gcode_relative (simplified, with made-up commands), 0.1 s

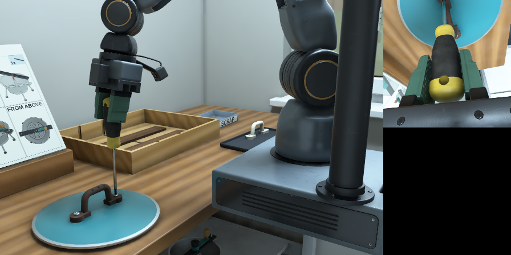R 358 278 201, 4 22 -98, -99 13 -1, 32. Base. Camera -207 797 368, 56 -79 -25, -81 -58 -1

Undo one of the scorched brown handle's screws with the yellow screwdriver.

G91 G1 X-0.8 Y-0.9 Z-0.2 A-0.5 B-0.1 C12.4 S21.7
